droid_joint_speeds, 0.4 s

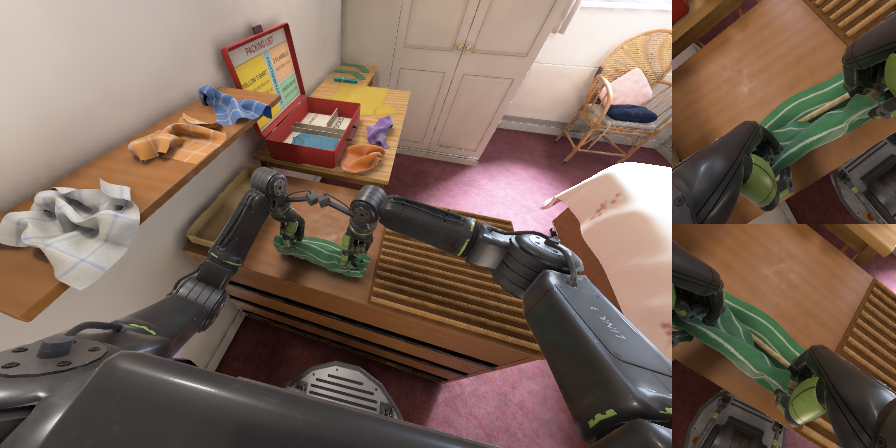R joints 69 10 -86 83 69 -81 80, 419 62 761, -57 17 -80, 81 -3 -58, 0, tips 18 39 119, 17 55 121, 6 45 62, -10 43 56, -22 42 51. L joints 30 21 -16 95 36 -114 18, 431 213 761, -59 -6 -80, -80 12 58, 0, tips 17 -36 110, 19 -54 110, 6 -44 71, -10 -40 64, -21 -39 59. Torso joints 351. Base. Head 12 50. Camera 98 17 1316, 63 13 -77, 21 -98 0

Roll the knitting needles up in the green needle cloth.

[-0.02, 0.03, -0.05, 0.16, -0.14, 0.03, 0.15, 1.00, 0.000, 0.000, 0.000, 0.000, 0.000, 0.000, 0.000, 0.000, 0.000, 0.000, 0.000, 0.000, 0.000, 0.000, 0.000, -0.12, 0.07, -0.01, 0.17, 0.02, 0.10, 0.04, 1.00, 0.000, 0.000, 0.000, 0.000, 0.000, 0.000, 0.000, 0.000, 0.000, 0.000, 0.000, 0.000, 0.000, 0.000, 0.000, -0.002, 0.000, 0.000, 0.000, 0.00, 0.00]
